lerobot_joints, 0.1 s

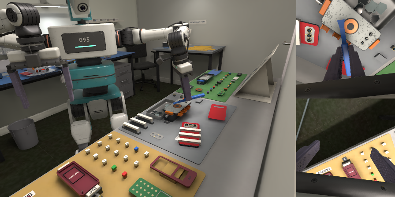R joints 105 26 -91 78 -78 98 -127, 521 -131 190, 0 0 -100, 0 100 0, 128. L joints 100 63 -101 97 83 -92 115, 478 412 93, 4 22 -98, -99 16 -1, 16. Torso joints 311. Camera 1133 40 417, -88 25 -40, 29 96 -5
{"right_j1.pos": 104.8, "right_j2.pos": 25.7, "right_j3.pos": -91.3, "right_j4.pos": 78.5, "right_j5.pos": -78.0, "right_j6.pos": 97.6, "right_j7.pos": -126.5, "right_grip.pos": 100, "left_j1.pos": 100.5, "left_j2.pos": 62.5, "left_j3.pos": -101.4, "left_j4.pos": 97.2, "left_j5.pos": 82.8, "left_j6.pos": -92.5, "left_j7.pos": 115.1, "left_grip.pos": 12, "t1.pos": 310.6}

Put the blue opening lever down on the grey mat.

{"right_j1.pos": 104.8, "right_j2.pos": 25.7, "right_j3.pos": -91.3, "right_j4.pos": 78.5, "right_j5.pos": -77.9, "right_j6.pos": 97.6, "right_j7.pos": -126.5, "right_grip.pos": 100, "left_j1.pos": 99.4, "left_j2.pos": 65.4, "left_j3.pos": -99.4, "left_j4.pos": 92.0, "left_j5.pos": 86.9, "left_j6.pos": -93.4, "left_j7.pos": 123.1, "left_grip.pos": 0, "t1.pos": 310.6}
